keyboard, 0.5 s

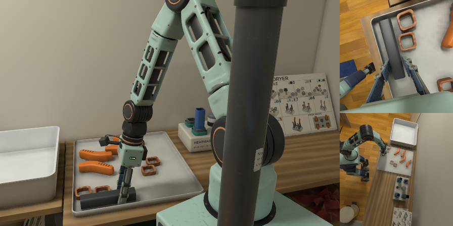R -147 575 792, -20 98 -5, -28 0 96, 43. Base. Camera 608, 0 35 94, 100 -1 0

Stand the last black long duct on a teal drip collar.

> x43
